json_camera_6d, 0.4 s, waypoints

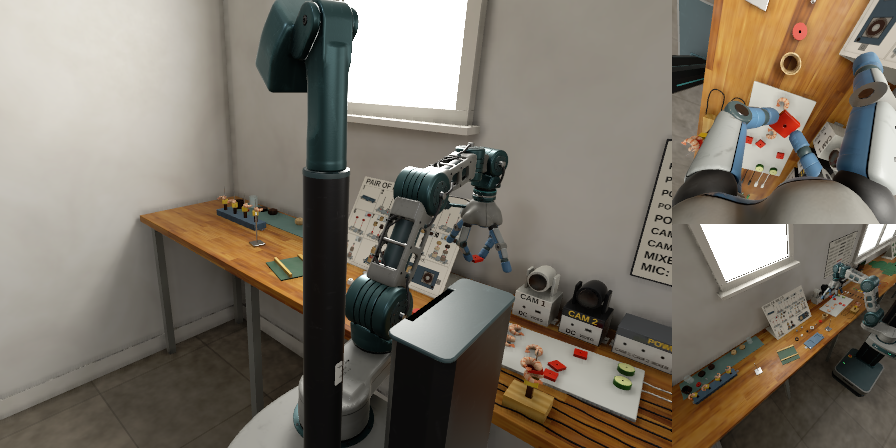R 389 85 1183, -2 95 32, 91 -12 41, 27, tips 0 -23 157, 111 0 148, 0 24 157, -111 0 148. Base. Camera 1558, 2 -94 -33
{"arm": {"position": [0.389, 0.085, 1.183], "rotation": [-0.422, -0.303, 0.854, 0.906, -0.116, 0.407], "gripper": 0.027, "thumb": [0.000, -0.023, 0.157], "index": [0.111, 0.000, 0.148], "middle": [0.000, 0.024, 0.157], "ring": [-0.111, 0.000, 0.148]}, "base": [0.000, 0.000, 0.000]}

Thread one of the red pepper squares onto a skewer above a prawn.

{"arm": {"position": [0.389, 0.085, 1.183], "rotation": [-0.422, -0.301, 0.855, 0.906, -0.116, 0.406], "gripper": 0.013, "thumb": [0.000, -0.021, 0.156], "index": [0.111, 0.000, 0.148], "middle": [0.000, 0.020, 0.156], "ring": [-0.111, 0.000, 0.148]}, "base": [0.055, 0.000, -0.004]}
